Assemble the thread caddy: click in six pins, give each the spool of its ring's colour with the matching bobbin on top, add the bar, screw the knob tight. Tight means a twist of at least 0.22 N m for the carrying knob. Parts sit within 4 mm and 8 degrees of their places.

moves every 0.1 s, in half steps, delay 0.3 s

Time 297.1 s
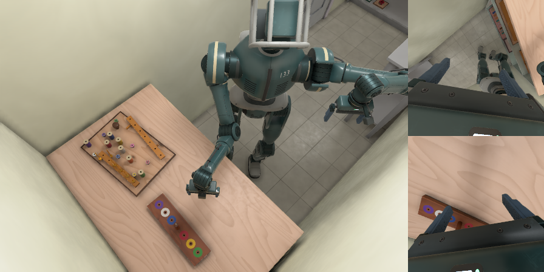C563 R504819336500600500600500496110e533791400 L634741391499600500400499504110e694721423

hold
hold
hold
hold
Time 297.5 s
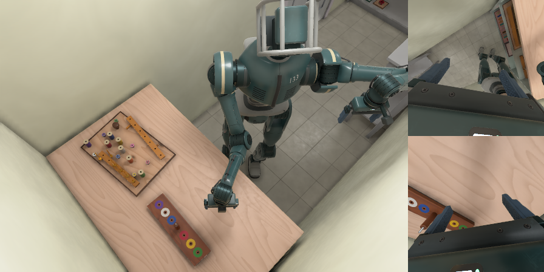C563 R518819326500600500600500504110e540791394 L643741391499600500400499496110e700721427

hold
hold
hold
E498500
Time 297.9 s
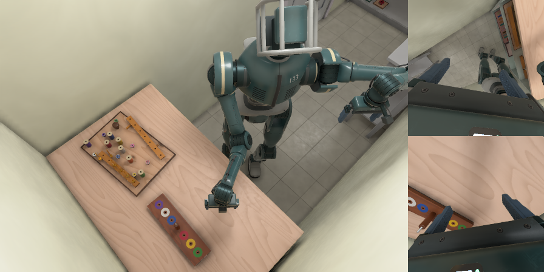C563 R518819327500600499600500504110e540791394 L643741391499600499400499496110e699721427

E483500
E455500
E420500
E389500
E370500
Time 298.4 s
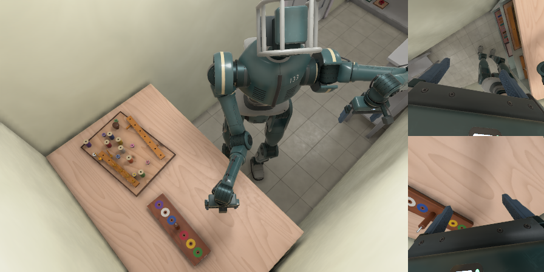C563 R518819327500600499600500504110e540791394 L643741391499600499400499496110e699721427

E364500
E375500
E400500
E435500
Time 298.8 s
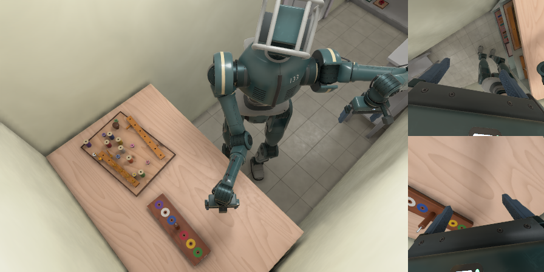C563 R518819327500600499600500504110e540791394 L643741391499600499400499496110e699721427

hold
hold
hold
hold
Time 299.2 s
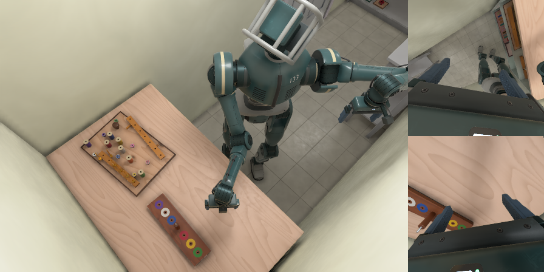C563 R518819327500600499600500504110e540791394 L643741391499600499400499496110e699721427

hold
hold
R483500507503494503460
R465500515505484507460e487506499
R443500522508476509460e491502498
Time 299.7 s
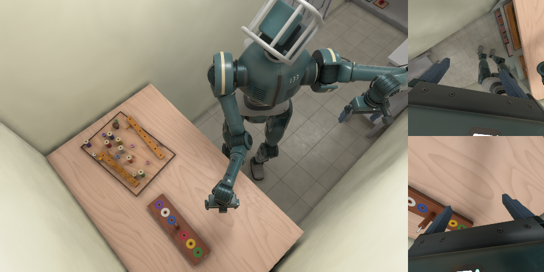C563 R518819327500600499600500504110e540791394 L643741391499600499400499496110e699721427

R431500527511470512460e493500496
R424498528511466515460e486504498
R422498530511466515460e477510501
R421498531512466513462e470514503
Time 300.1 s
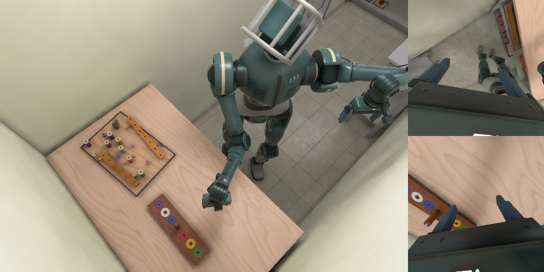C563 R507819331493600504598506520077e537792393 L643741391499600499400499496110e699721427

R422498530512466513500e466518505
R421498529511466515500e462522509
R421498529511466515500e460524512
R422498527511466515500e468518512
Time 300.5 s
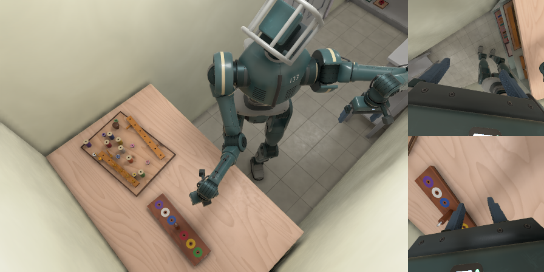C563 R491819337481598509589513545041e532795394 L643741391499600499400499496110e699721427

R422498527511466515500e484510509
R422498527512466513500e486510509
R424498528512466513500e484512509
R422498527512466516500e481514512
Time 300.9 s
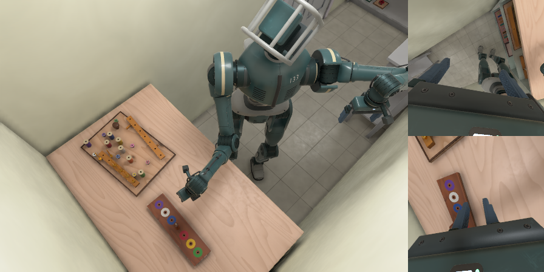C563 R474818343468594510573517566030e525799396 L643741391499600499400499496110e699721427

R422496527511466515500e473518519
R422498527511466515500
R422496527511466515500
R424496526511466515500
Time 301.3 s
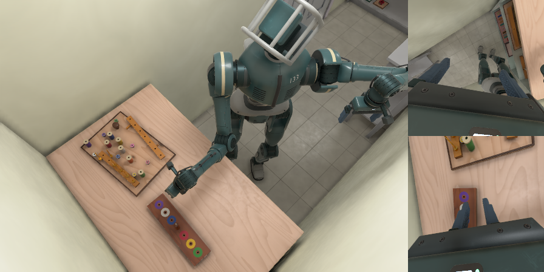C563 R457818349456589509552518583030e521802399 L643741391499600499400499496110e699721427

R422496524511466515500
R422498524512466513500
R422496524512466513500
R424496526511466515500
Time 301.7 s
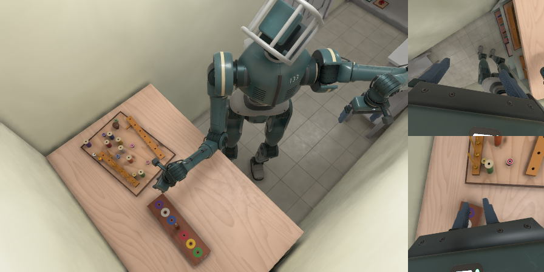C563 R441817354445584503528515595030e511807406 L643741391499600499400499496110e699721427

R425496524511466515500
R425496524511466515500
R426496523511468515500
R440496519508474512500
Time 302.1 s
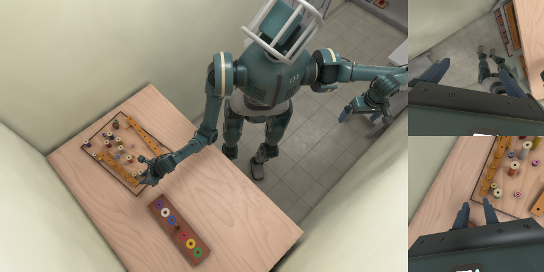C563 R424817360437578495502508600030e499810414 L643741391499600499400499496110e699721427

R458498514506480508500
R479498505
R493500502
R500500500500500500500
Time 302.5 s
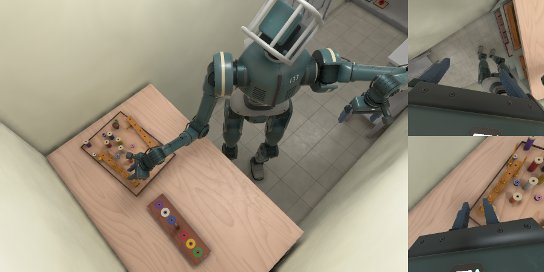C563 R411816364432572487482501598030e491811423 L643741391499600499400499496110e699721427

hold
R500504500
R499520501
R497540503
R497564503
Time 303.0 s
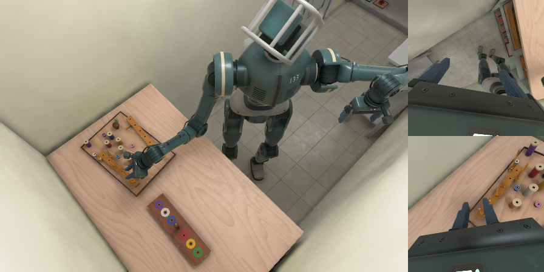C563 R411816364432572487481500598030e490811423 L643741391499600499400499496110e699721427

R497580503500500500489
R499584501
R500578500
R501560501e515506508
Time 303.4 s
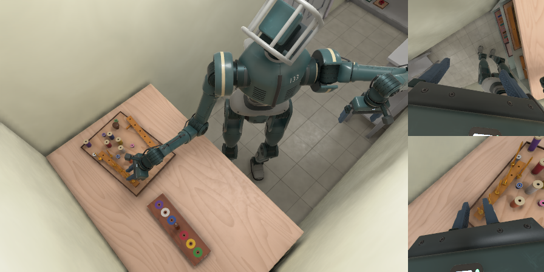C563 R410826364432572487481500598030e492813427 L643741391499600499400499496110e699721427

R501536501
R501516499
hold
R500500500
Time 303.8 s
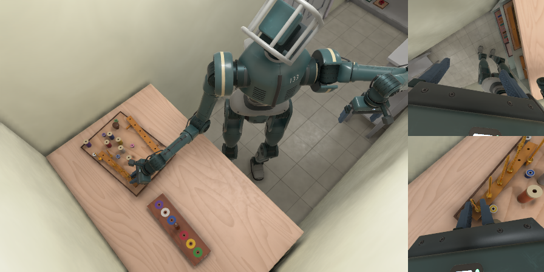C563 R410841365432572487481500598019e494814429 L643741391499600499400499496110e699721427

R500498500500500500481
hold
hold
hold
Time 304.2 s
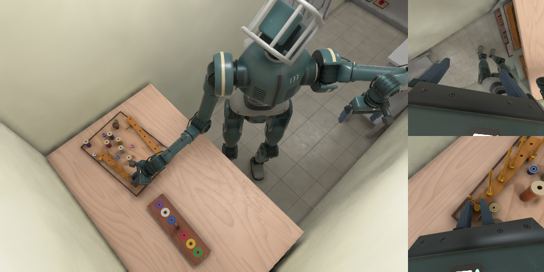C563 R410842364432572487481500598019e494814429 L643741391499600499400499496110e699721427

hold
hold
hold
hold
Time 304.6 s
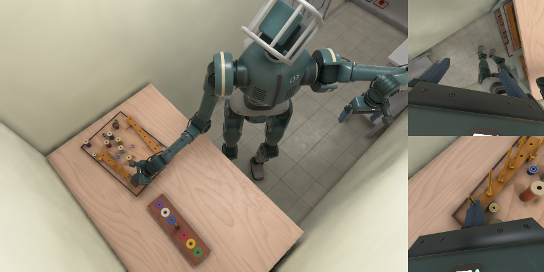C563 R410842364432572487481500598000e494814429 L643741391499600499400499496110e699721427

hold
R500484500
R501466499
R512446487500496500500
R527438470500492500500
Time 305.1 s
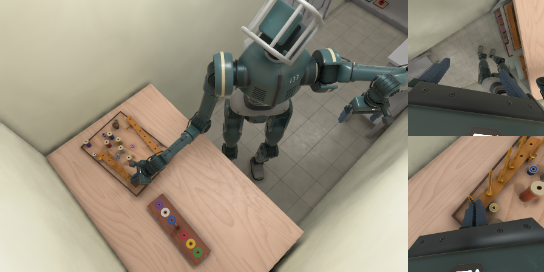C563 R410842364432572487481500598003e494814429 L643741391499600499400499496110e699721427

R548444449500484500500
R565460430500478500500e520498472
R575470422500476500500e525496469
R575472422500476500500e522494469
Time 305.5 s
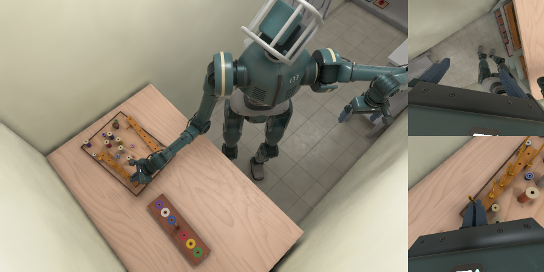C563 R414830360433572484477500597003e494813426 L643741391499600499400499496110e699721427

R575472422500476500500e518492468
R575472419499476499500e518490465
R575472422499476499500e518488462
R575472422500476500500e518486462
